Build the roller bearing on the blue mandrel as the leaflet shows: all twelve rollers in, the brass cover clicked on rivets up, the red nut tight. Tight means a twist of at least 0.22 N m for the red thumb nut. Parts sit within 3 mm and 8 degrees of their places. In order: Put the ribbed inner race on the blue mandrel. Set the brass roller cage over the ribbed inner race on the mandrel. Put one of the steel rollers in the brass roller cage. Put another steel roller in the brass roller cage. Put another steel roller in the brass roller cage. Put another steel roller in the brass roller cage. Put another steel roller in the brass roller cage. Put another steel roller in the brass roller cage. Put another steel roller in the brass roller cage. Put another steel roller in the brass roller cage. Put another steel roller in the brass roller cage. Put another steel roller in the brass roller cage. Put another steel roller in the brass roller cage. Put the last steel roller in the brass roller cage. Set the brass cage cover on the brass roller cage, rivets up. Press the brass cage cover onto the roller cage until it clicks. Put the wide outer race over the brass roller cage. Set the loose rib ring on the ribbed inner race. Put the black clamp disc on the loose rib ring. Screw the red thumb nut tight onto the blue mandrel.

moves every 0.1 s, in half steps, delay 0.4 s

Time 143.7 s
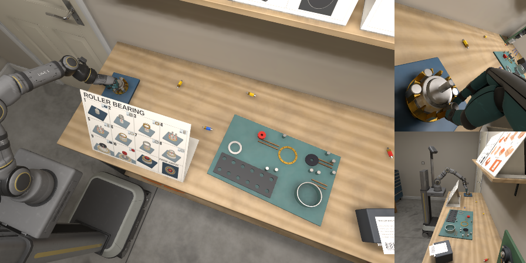C569 R396735392502600500600498498005t513526605i513550606m506538555e338654327

R526394497513492503500t500496500m500499504
R561390496518488503500m500500504
R600402495522486505500m499501503
R625426494524486504500m499501503
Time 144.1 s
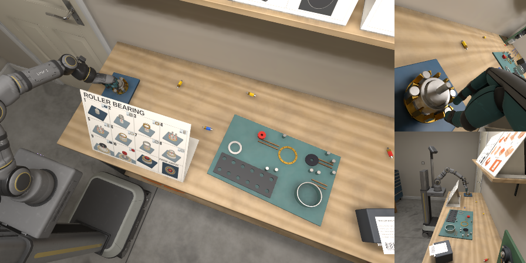C569 R396731392502600500600498498009t513524605i513553606m506538555e338652325

R633450493521488503500
R617468493514490501500
R593480496m500500501
R560488497
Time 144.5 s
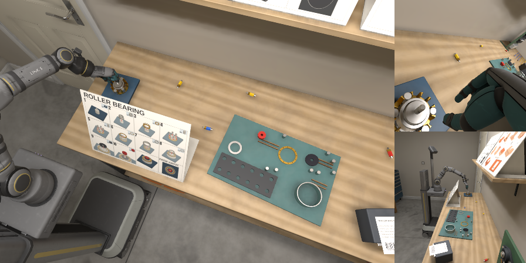C569 R405716392500600509600500504014t513521605i512558606m505537559e342648319

R533494499
R514498498502500499500m500500501
hold
Rm500499501
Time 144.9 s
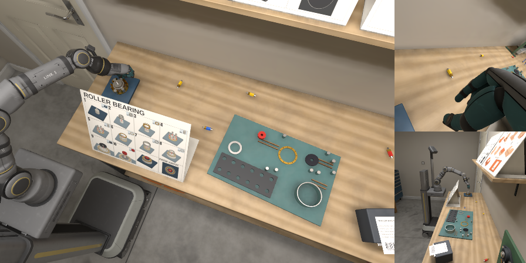C569 R422711391498599516600501509014t513521605i512558606m505537561e349650319

hold
hold
B500496500
B500489500
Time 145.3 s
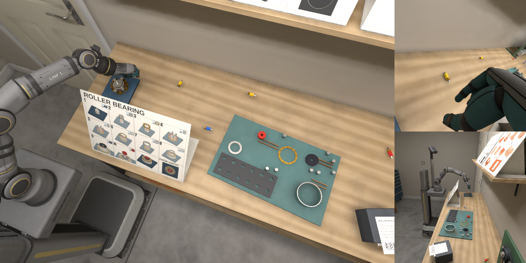C569 R425710391499599517600500509014t513521605i512558606m505537562e350651319

R503500500 B500480500
B500472500
B500464500
B500457500
B499450500
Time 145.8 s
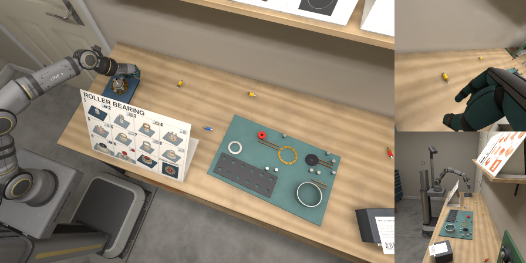C569 R428710390499599517600500509014t513521605i512558606m505536562e353651317

B499443500
B499437499
B500432499
B500429500
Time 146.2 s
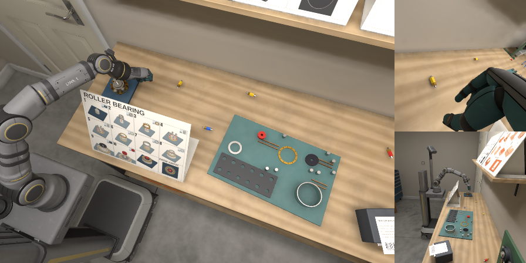C569 R443710384499599517600500509014t513521605i512558606m505536562e369651312

B500426500
B499423500
B499422500
B499422500
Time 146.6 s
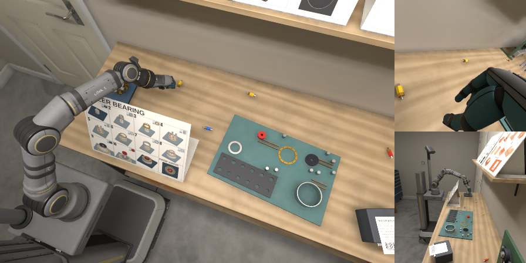C569 R468710375499599517600500509014t513521605i512558606m505536562e393651302

B500423499
B500424499
B500427500
B499431500
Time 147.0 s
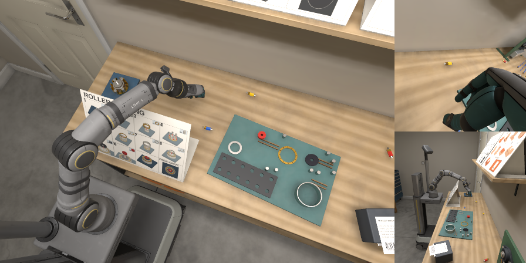C569 R497710363499599517600500509014t513521605i512558606m505536562e422651291

B499435500
B499441500
B500447500
B500453499
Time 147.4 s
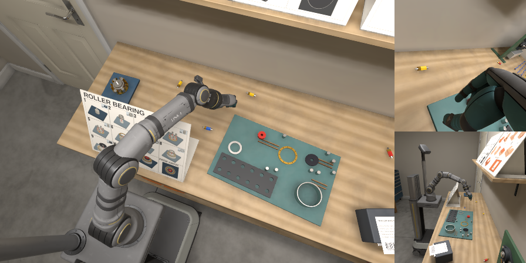C569 R525710353498599517600500509014t513521605i512558606m505536562e450651281

B500460499
B500468500
B500477500
B500485500
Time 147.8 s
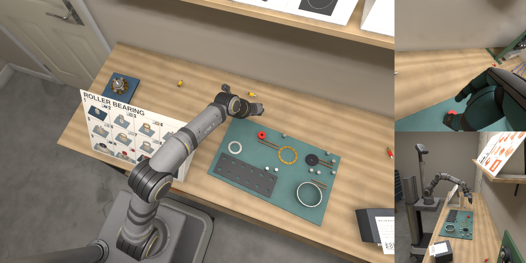C569 R545710345499599517600500508014t513521605i512558606m505536562e470651273

hold
hold
hold
hold
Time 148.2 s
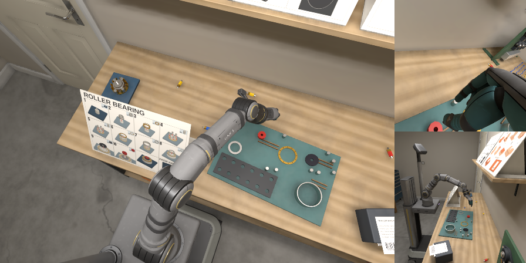C569 R555710341498599517600500508014t513521605i512558606m505536562e480651269

hold
R520514493
R544530487
R577554474
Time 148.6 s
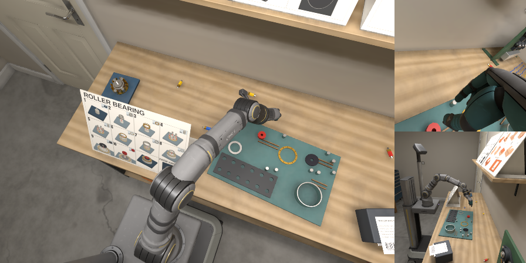C569 R555710341499599517600500508014t513521605i512558606m505536562e480651269

R605572466
R620584459
R623588459
R604580465
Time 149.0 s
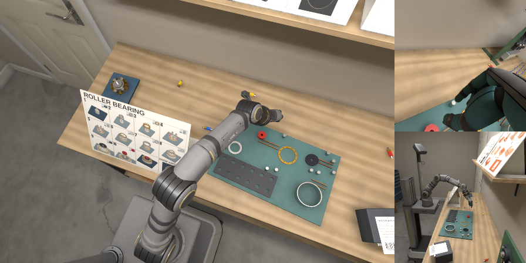C569 R560714340499599517600500508014t513521605i512558606m505536562e483652270

R579568475
R548544486
R525524492502500499500
hold
